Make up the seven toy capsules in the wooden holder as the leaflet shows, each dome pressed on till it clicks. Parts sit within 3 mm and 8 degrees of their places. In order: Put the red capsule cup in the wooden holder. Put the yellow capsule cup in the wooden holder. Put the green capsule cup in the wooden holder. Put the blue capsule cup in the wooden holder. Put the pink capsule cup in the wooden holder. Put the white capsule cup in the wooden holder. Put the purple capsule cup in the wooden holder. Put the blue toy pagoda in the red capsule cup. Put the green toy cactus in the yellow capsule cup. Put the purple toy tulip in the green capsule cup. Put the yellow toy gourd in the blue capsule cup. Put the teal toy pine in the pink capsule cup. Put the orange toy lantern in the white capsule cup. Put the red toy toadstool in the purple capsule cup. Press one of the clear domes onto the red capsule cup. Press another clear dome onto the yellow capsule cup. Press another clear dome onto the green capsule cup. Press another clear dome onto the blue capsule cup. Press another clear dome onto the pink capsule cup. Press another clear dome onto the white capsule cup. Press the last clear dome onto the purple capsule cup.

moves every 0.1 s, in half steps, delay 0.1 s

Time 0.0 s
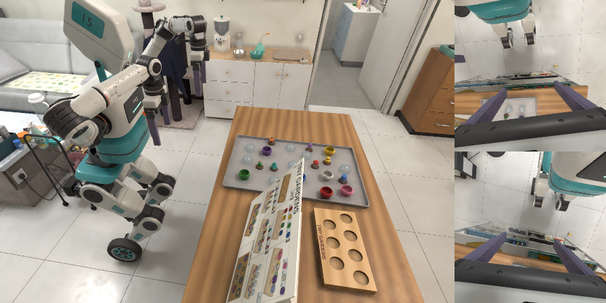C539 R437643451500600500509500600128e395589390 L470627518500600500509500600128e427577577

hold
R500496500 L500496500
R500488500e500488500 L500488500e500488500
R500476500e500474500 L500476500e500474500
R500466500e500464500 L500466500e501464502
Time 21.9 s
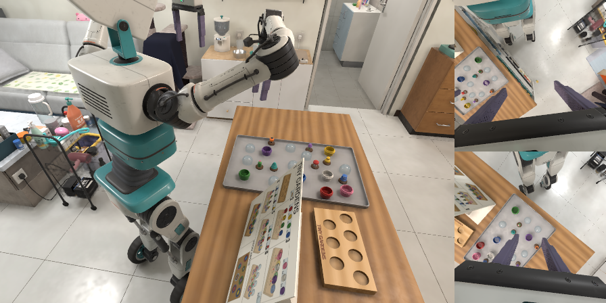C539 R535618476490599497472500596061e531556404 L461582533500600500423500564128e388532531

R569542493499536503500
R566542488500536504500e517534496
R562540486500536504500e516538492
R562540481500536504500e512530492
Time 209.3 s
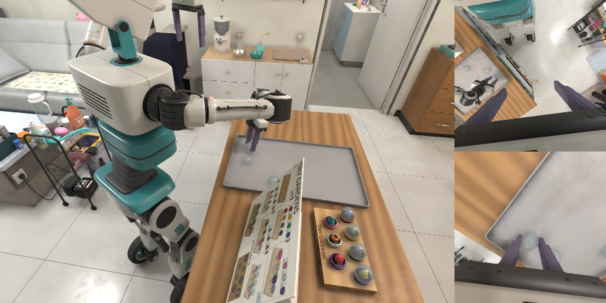C539 R527688490486599494537500407044e539597422 L461582533500600500423500564128e388533532

R530418476498504501500
R554436455498508501500
R572464439501508502500
R580486429500508500500e502486437
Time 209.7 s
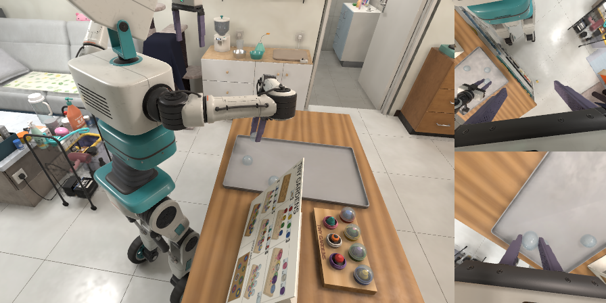C539 R536672484486599495534500406044e540591411 L461582533500600500423500564128e388533532

R581496423498510501500
R578496421498512501500
R573498417499512498500
R571496414499510498500
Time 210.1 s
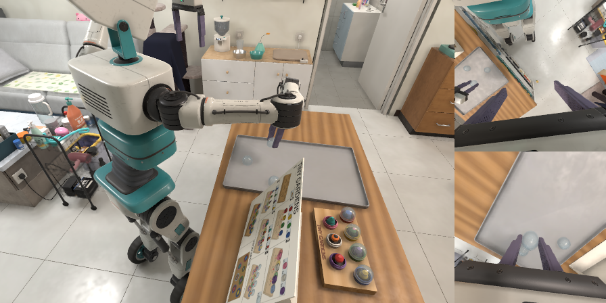C539 R553671467484599496526501404044e540591397 L461582534500600500423500564128e388533532

R567496412499510498500
R563496409500510500500
R558496405500510500500
R554496403499512498500
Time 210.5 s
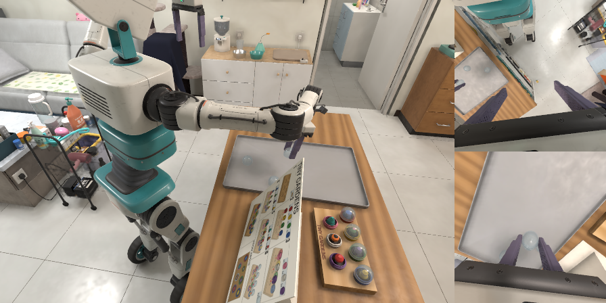C539 R568670447484599498519501402044e537591385 L461582533500600500423500564128e388533532

R550498401499512498500
R546496399498510501500
R541496397498510501500
R535496396499510498500
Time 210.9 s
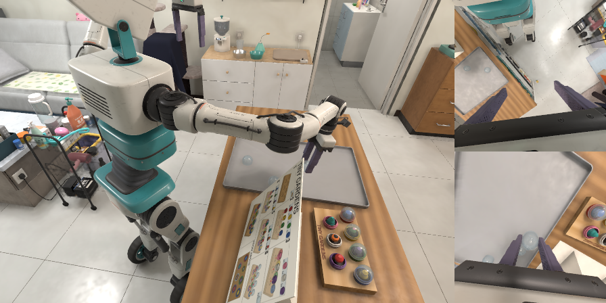C539 R578669425484599499510501401044e533592375 L461582533500600500423500564128e388533532

R531496394499510498500
R528496392500510500500
R523496392500512500500
R519498393499510498500
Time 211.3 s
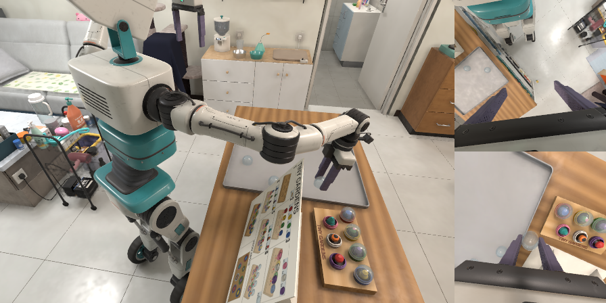C539 R585668401484599501502501400044e528593366 L461582533500600500423500564128e388533532

R513506399497508499500
R509516411497508499500
R505528442
R503534472500502500500
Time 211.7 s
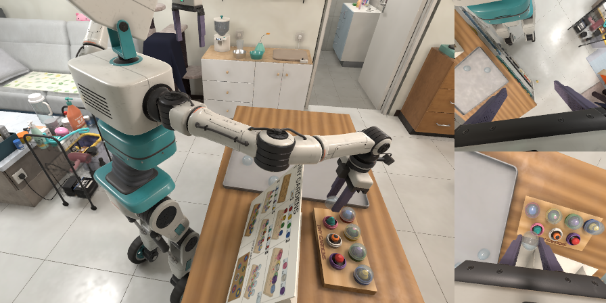C539 R588670381485599501496500400044e526593362 L461582533500600500423500564128e388533532

R502522492500502500500
hold
hold
hold
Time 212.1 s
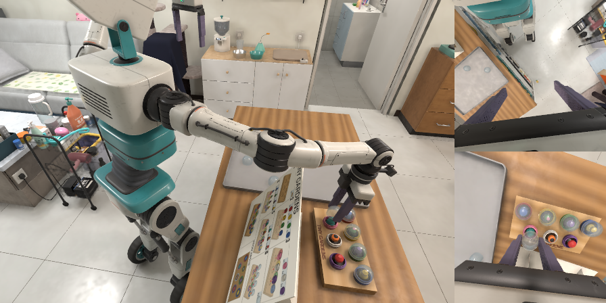C539 R588674379484599501495500400044e526593363 L461582533500600500423500564128e388533532

R501500502
hold
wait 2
R500514500
R498528501
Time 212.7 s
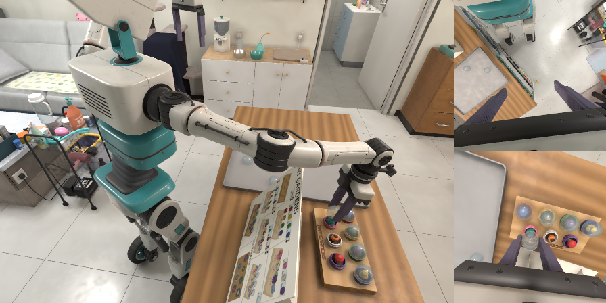C539 R588675379485599501495500400044e526594363 L461582533500600500423500564128e388533532

R500532500
R500530500
R500526500
R500520500
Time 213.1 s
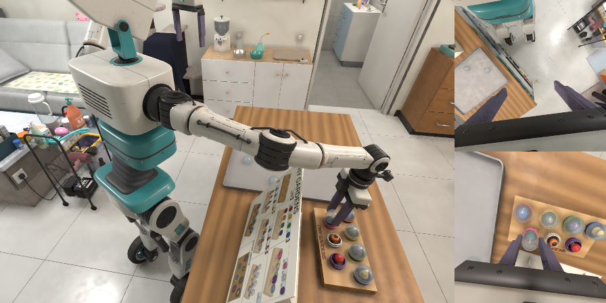C539 R588681379484599501495500400046e527594365 L461582533500600500423500564128e388533532

R500516500
R500514500
R500514500
R500514500
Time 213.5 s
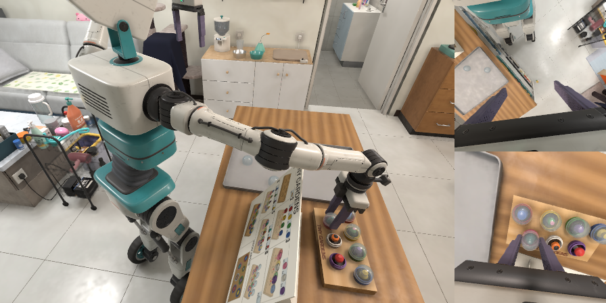C539 R588685379484599501495500400047e528595365 L461582533500600500423500564128e388533532

R500520500
R500524500
R500528500
R499530498
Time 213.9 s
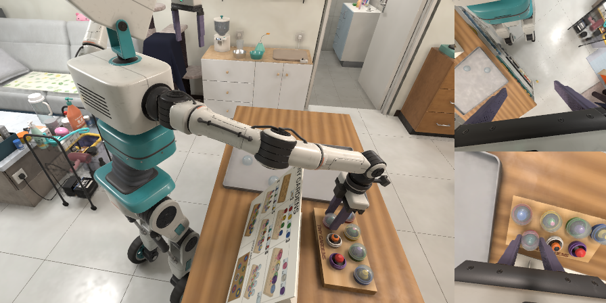C539 R588685379485599501494500400048e528595366 L460582534500600500423500564128e388533532

hold
hold
hold
R499512498
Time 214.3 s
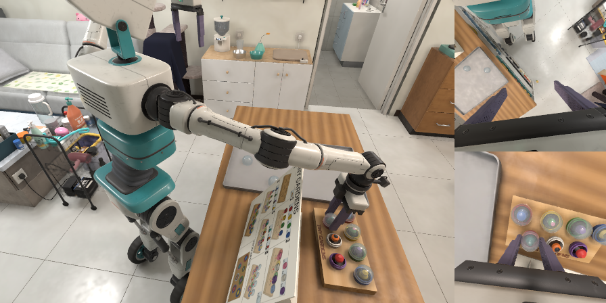C539 R588686379485599501494500400047e529595366 L460582534500600500423500564128e388533532

R499502498498498501512
R499500498
hold
hold
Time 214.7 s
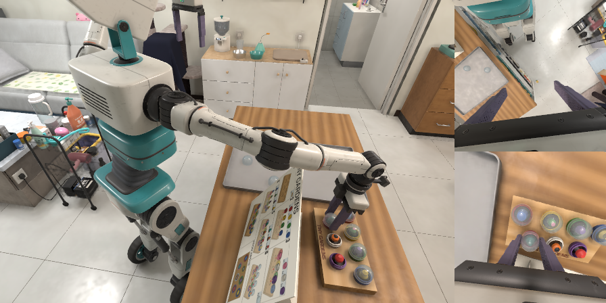C539 R588686379484599500495500400059e528595366 L461582533500600500423500564128e388533532

hold
hold
R500482500
R501462502
R503440512
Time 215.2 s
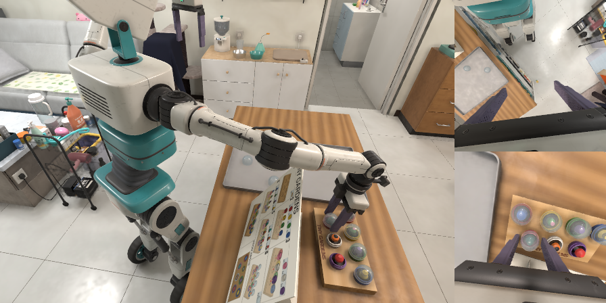C539 R588683379484599500495500400059e527594365 L461582533500600500423500564128e388533532

R506430527500498500500
R509442558502494499500
R514466588501492497500
R515490605499490498500
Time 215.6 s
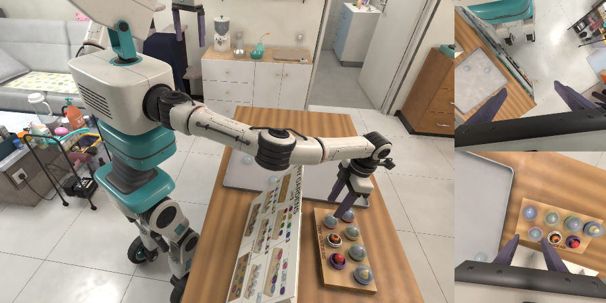C539 R590670388486599501498501400059e529593367 L461582533500600500423500564128e388533532

R511502609499490498500
R504506609501490497500
R496506608500488496500
R487506606501488494500
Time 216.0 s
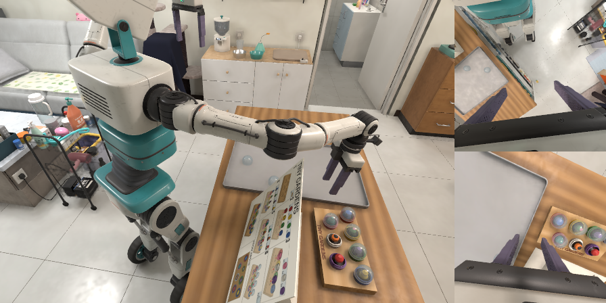C539 R591670412488599499506500400059e534594378 L461582533500600500423500564128e388533532

R480506606502488496500e515496538
R471506602502488496500e515494538
R460506600501488494500
R447508591500486496500
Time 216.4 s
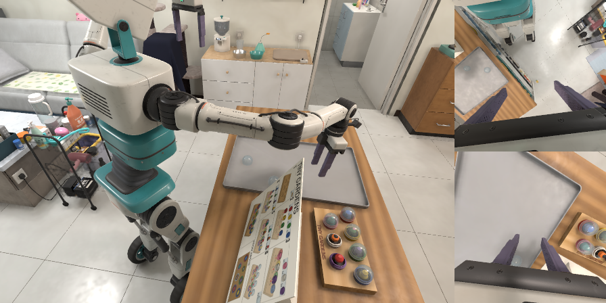C539 R586672435491600498515500401059e537593386 L461582533500600500423500564128e388533532

R437508586502486496500
R426506577502486496500
R419506567502488496500
R411506558503488498500
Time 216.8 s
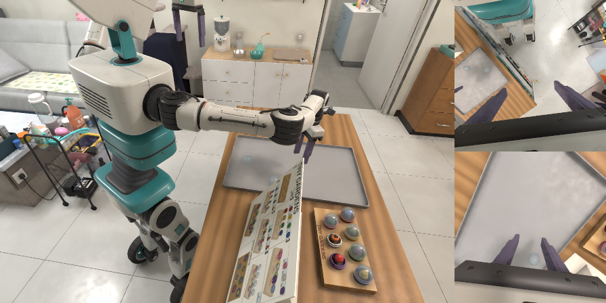C539 R571673453495600498526499403059e538594389 L461582533500600500423500564128e388533532

R406508549502488499500
R403506541501488497500e503498512
R400506536501488497500e503496512
R397504529502490499500e503496512
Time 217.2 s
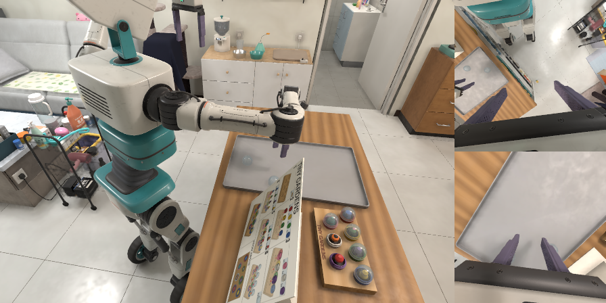C539 R550674463498600499534499406059e539594391 L461582533500600500423500564128e388533532

R396508520502490499500
R403514515502490499500
R415524512502492499500
R447532506
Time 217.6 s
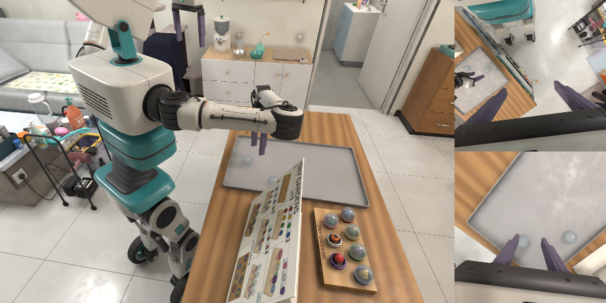C539 R528677467500600500541500409059e539595395 L461582533500600500423500564128e388533532

R475534502
R490522499
hold
R500500500
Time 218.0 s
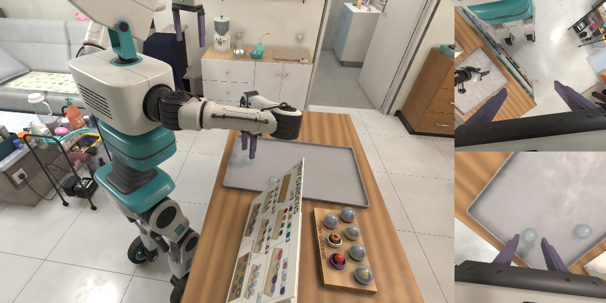C539 R523682468501600500542500409059e539597397 L461582533500600500423500564128e388533532

hold
hold
R500516500
R500532500500498500500
R500544500
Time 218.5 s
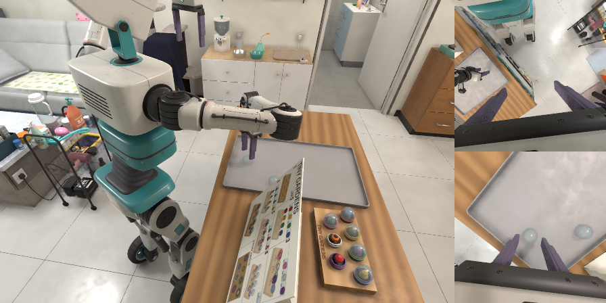C539 R523685468500600500542500409059e539598397 L461582533500600500423500564128e388533532

R500548500
R499538498
R500522500
R500510500
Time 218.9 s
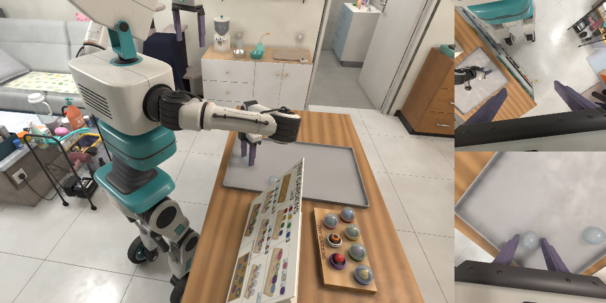C539 R523693468500600500543500410059e539601399 L461582533500600500423500564128e388533532

R500504500
hold
R500500500500500500475
hold
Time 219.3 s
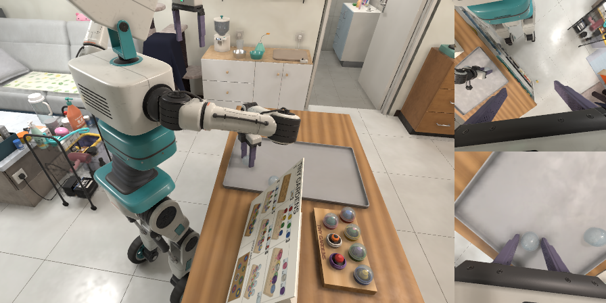C539 R523694468500600500543500410059e539602399 L461582533500600500423500564128e388533532

hold
hold
hold
hold
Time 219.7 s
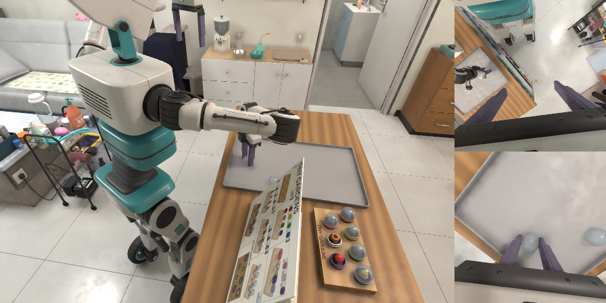C539 R522694468500600500543500410044e539602399 L461582533500600500423500564128e388533532

R500482500
R500460500
R503432501
R509416499e501464483
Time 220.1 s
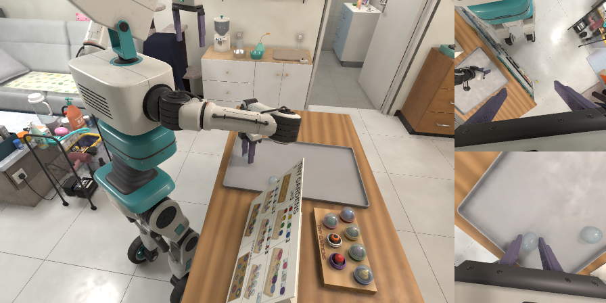C539 R523686468501600500543500410044e539599397 L461582533500600500423500564128e388533532

R537420491
R568438480498502501500
R591464472
R601486465500502500500
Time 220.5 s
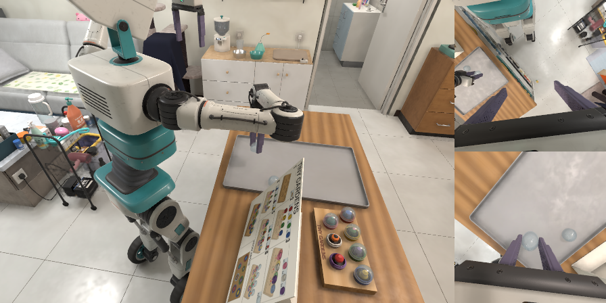C539 R536672464500600500542500409044e538593390 L461582533500600500423500564128e388533532

R603496460500502500500
R601498454
R598498449499502498500
R593496442501504497500
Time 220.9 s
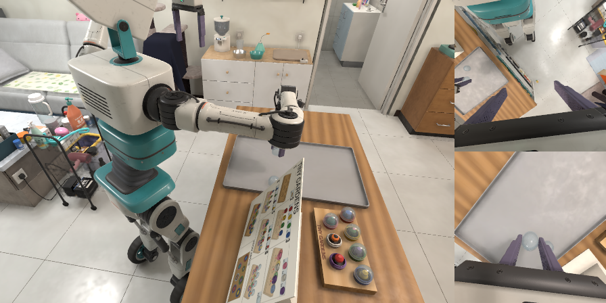C539 R558671454499600500541500409044e536593383 L461582533500600500423500564128e388533532

R589496435
R584496427499502498500
R577496420499502498500
R569496415500504500500
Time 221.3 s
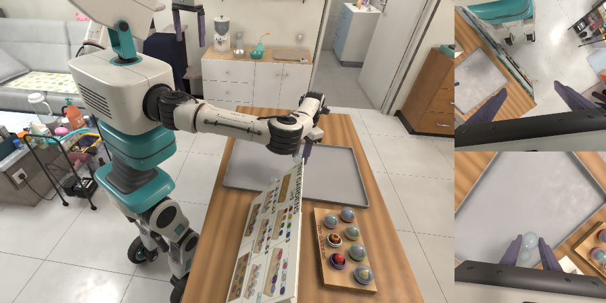C539 R577671439500600500539500408044e534594377 L461582534500600500423500564128e388533532

R559496407
R549498402499502498500
R538498397
R530496395499502498500
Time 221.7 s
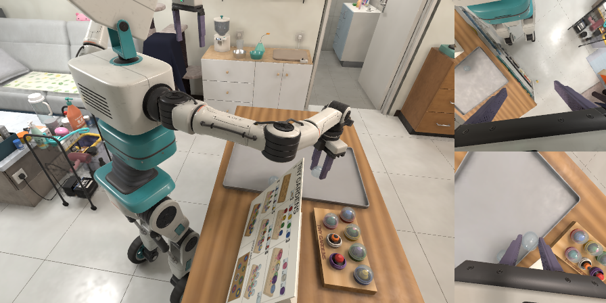C539 R588670417500600500537501407044e530593369 L461582533500600500423500564128e388533532

R520496392500504500500
R510496391
R503498391499502498500
R496498391499502498500
